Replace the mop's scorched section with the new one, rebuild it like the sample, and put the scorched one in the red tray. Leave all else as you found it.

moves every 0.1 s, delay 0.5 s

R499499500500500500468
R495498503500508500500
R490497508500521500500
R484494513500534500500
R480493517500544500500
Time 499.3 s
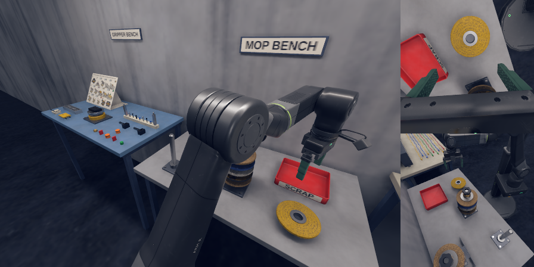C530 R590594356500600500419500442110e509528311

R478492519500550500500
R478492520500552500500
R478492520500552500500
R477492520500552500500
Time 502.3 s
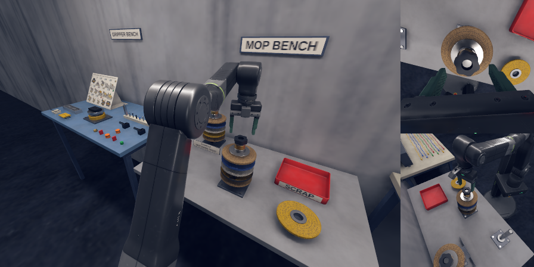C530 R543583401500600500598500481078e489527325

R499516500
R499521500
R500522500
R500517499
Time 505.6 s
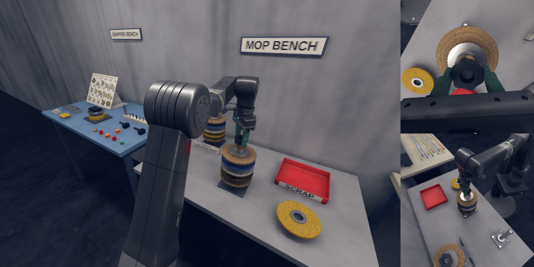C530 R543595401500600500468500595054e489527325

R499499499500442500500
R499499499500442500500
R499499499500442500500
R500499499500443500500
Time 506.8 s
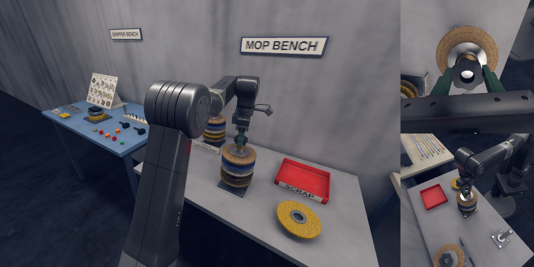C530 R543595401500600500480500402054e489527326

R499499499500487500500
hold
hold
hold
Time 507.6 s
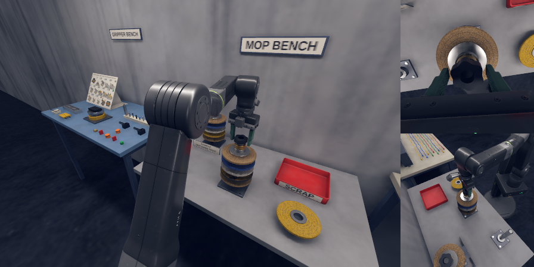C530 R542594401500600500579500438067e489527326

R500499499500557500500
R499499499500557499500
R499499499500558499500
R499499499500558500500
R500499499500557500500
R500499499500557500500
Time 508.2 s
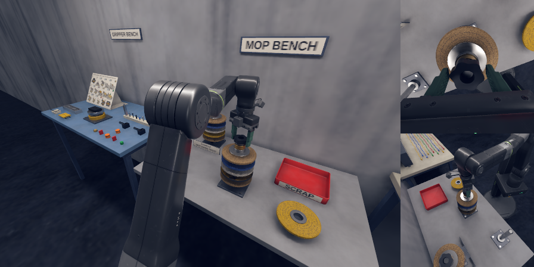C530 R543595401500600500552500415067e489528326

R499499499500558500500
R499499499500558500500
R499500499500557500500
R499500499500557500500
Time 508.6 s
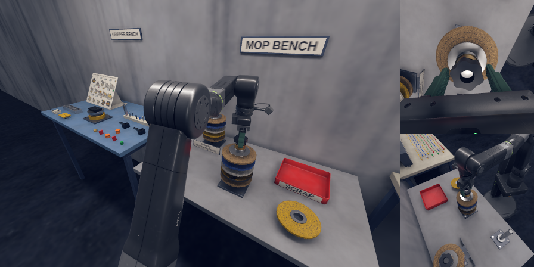C530 R543594401500600500458500409067e489527326

R499499499500558500500
R500499499500558500500
R500499499500558500500
R499499499500557500500
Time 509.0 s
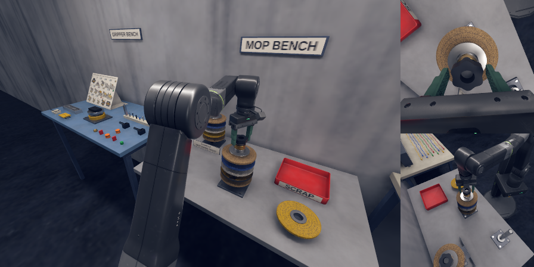C530 R543594401500600500404500473067e489527326

R499499499500557500500
R499500499500558500500
R500500499500558500500
R500499499500557499500
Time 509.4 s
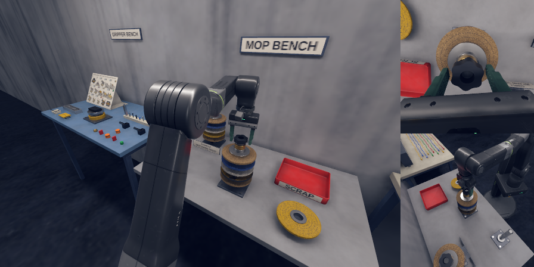C530 R543594401500600500412500547067e489527326

R499499499500557499500
R499499499500558500500
R500499499501558500500
R500499499500557500500
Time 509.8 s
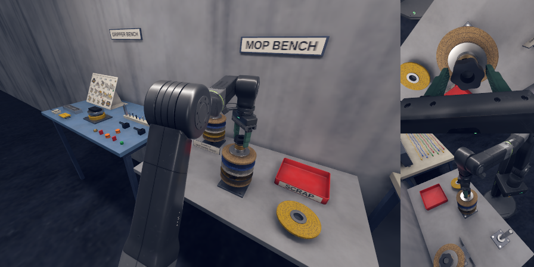C530 R542595401500600500490500599067e489527326

R499499499500557500500
R499500500500555500460
R499499499500542500460
R499499499500523500460
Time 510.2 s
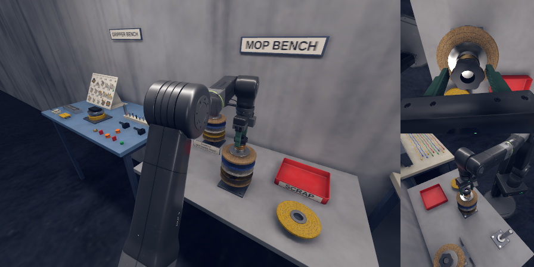C530 R543595401500600500561500579067e489527326

R499499499500489499500
R500499499500459499460
R500499499500445500490
R500499499500442500490
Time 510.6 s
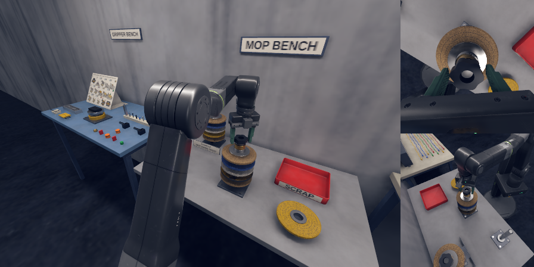C530 R543595401500600500600500506067e489528326

R499499499500442500490
R499499499500442500500
R499499499500442500500
R499499499500443500500
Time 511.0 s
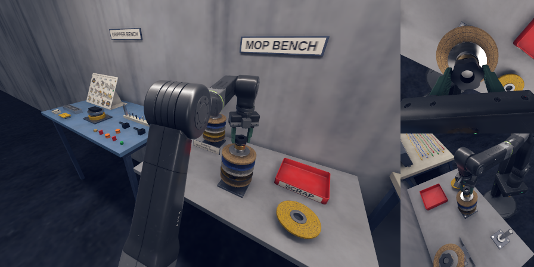C530 R543594401500600500597500526054e489528326

R499499499500443500500
R499499499500442500500
R499499499500442501500
R499499499500442501500
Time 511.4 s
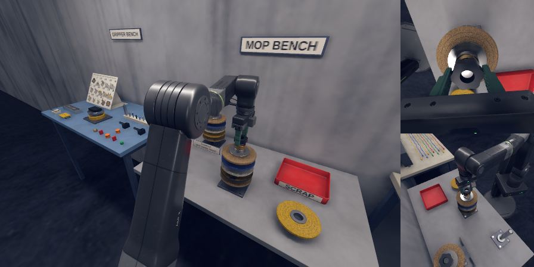C530 R543594401500600500542500591054e489527325

R499499499500442500500
R499499499500443500500
R499499499500443500500
R500499499500442500500
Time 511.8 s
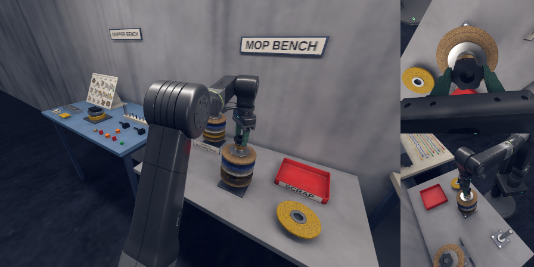C530 R542594401501600500468500595054e489527325

R500499499500442500500
R500499499500442500500
R499499499500442500500
R499499499500443500500
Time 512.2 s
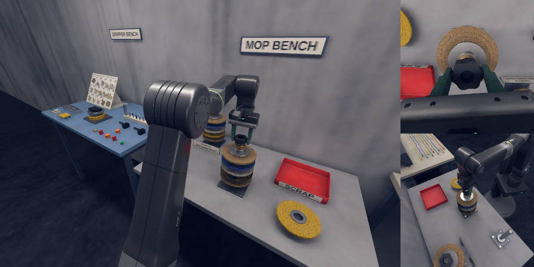C530 R542594401500600500404500527054e489527325

R499499499500443500500
R500499499500442500500
R500499499500442500500
R500499499500442500500
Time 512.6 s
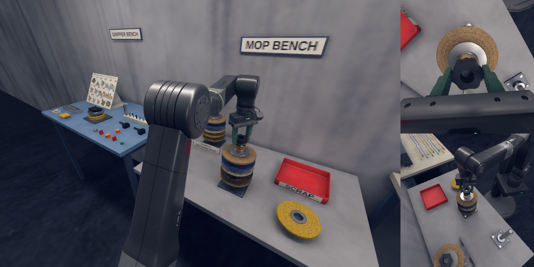C530 R543594401500600500412500452054e489527325

R500499499500443500500
R500499499500445500513
R500499499500458500500
R499499499500473500500
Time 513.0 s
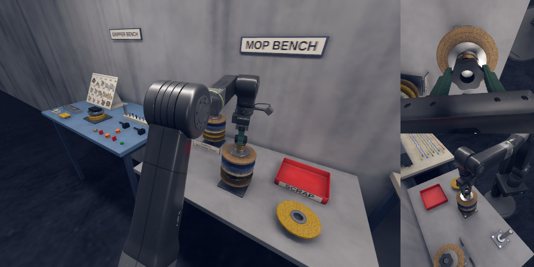C530 R543594401500600500490500400054e489527325

R499500499500487500500
R499500499500496500500
hold
hold
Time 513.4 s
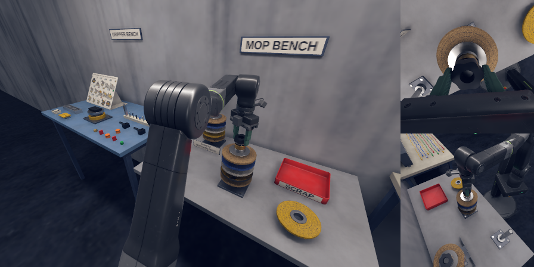C530 R543594401500600500560500420054e489527325

hold
hold
R499499499500524500500
R499499499500548500500
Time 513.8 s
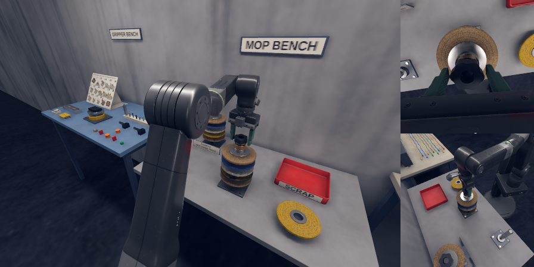C530 R543594401500600500579500438067e489527325

R499499499500557500500
R500499499500557499500
R500499499500558499500
R499499499500558500500
R499499499500557500500
R500499499500557500500
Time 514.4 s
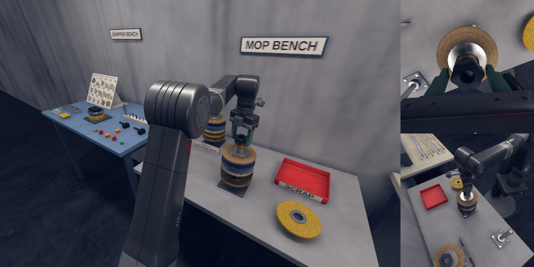C530 R542594401500600500552500415067e489527325

R499500499500558500500
R499500499500558500500
R499499499500558500500
R500499499500557500500
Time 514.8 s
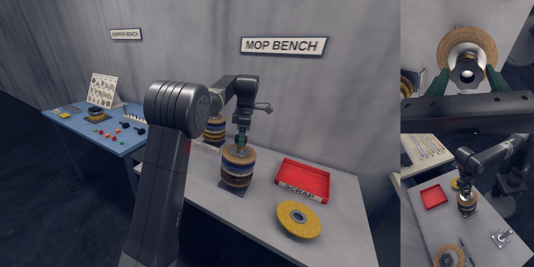C530 R543594401500600500468500405067e489527325

R500499499500557500500
R499499499500558500500
R499499499500558500500
R499500499500557500500
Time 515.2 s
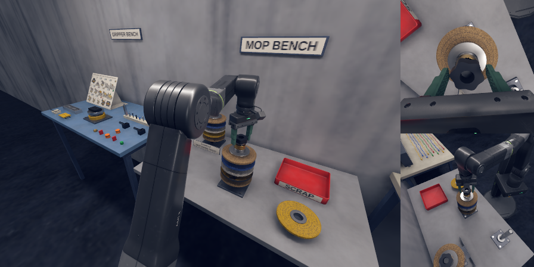C530 R542594401500600500407500463067e489527325

R500500499500557500500
R500499499500558500500
R499499499500558500500
R499499499500557499500
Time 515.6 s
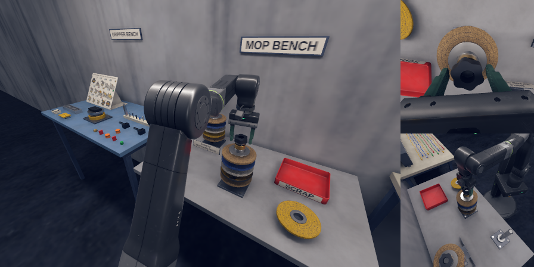C530 R542594401500600500417500556067e489527325

R499499499500557499500
R499499499501558500500
R500499499501558500500
R500499499500558500500
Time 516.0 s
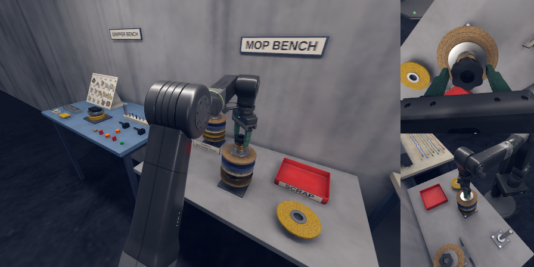C530 R543594401500600500479500598067e489528326

R499500499500557500500
R499500499500555500460
R499499499500542500460
R500499499500523500460
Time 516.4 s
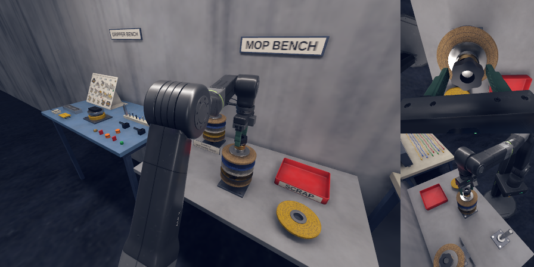C530 R542594401500600500561500579067e489527325

R500499499500489500500
R499499499500458500460
R500499499500445500490
R499499499500442500490
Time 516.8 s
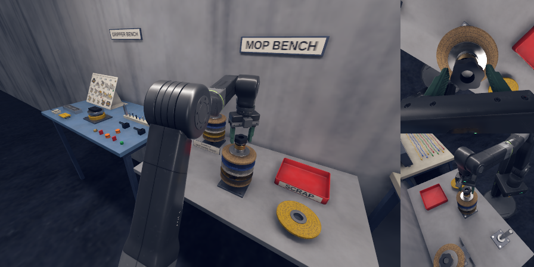C530 R542594401500600500600500506067e489527325

R499499499501442500490
R499499499501442500500
R499499499500443500500
R499499499500443500500
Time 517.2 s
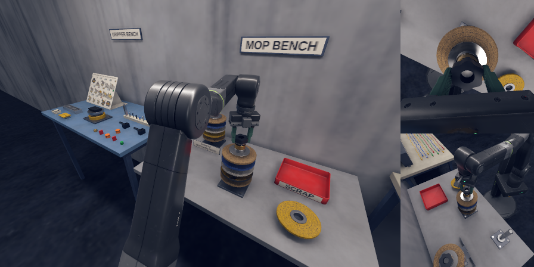C530 R543594401500600500599500516054e489527326

R499499499501442500500
R499499499500442500500
R499499499500442500500
R499499499500442501500
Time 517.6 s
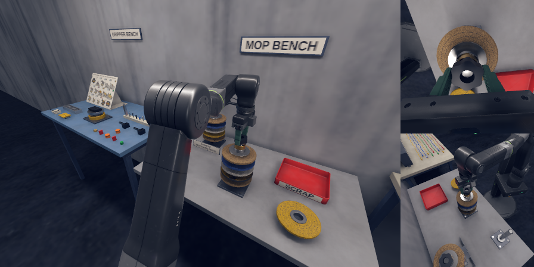C530 R543594401500600500542500591054e489527325

R499499499500442501500
R499499499500443501500
R499499499500443501500
R499499499500442501500
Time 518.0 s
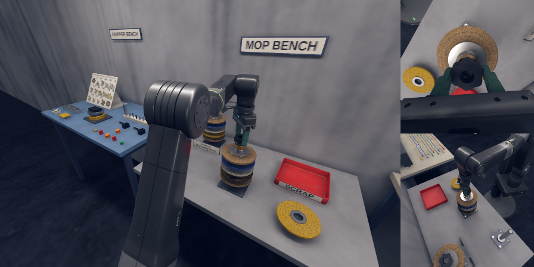C530 R543594401501600500458500591054e489527325

R499499499500442500500
R499499499500443500500
R499499499499443500500
R500499499499442500500
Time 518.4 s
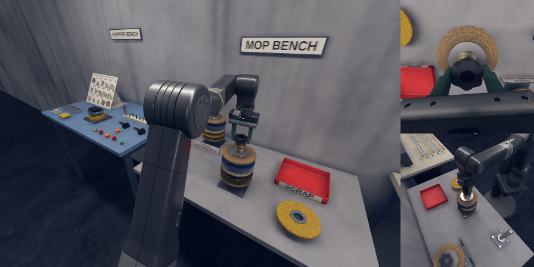C530 R543594401501600500404501527054e489527325

R500499499499442500500
R500499499499442500500
R500499499499442500500
R500499499499442500500
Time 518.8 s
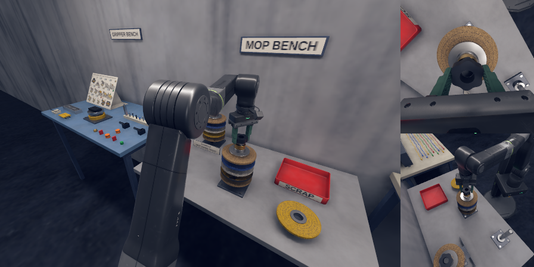C530 R542593401501600500417501444054e489527325

R500499499499443500500
R500499499499445500513
R500499499500458500500
R500499499500473500500
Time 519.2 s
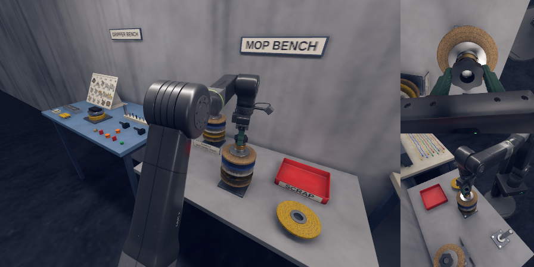C530 R543593401500600500480501402054e489527325

R500499499499487500500
R499499499500496500500
hold
hold
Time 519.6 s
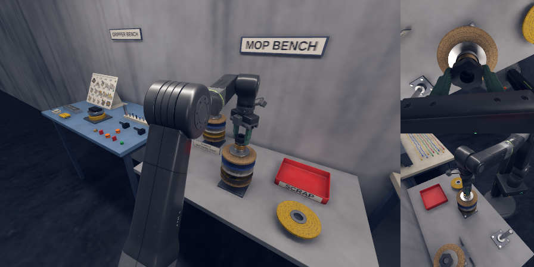C530 R543593401500600500567500425054e489527325

hold
hold
R499500499500524500500
R499500499500548500500
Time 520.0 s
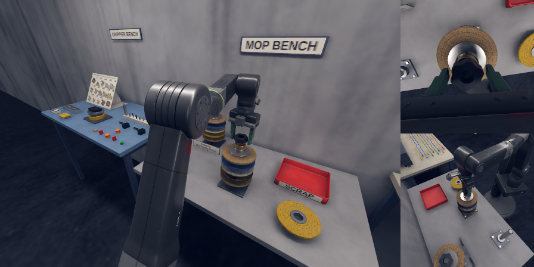C530 R543593401500600500579500438067e489527325

R499499499500557500500
R500499499500558500500
R500499499499558500500
R500499499499557500500
R499499499500557499500
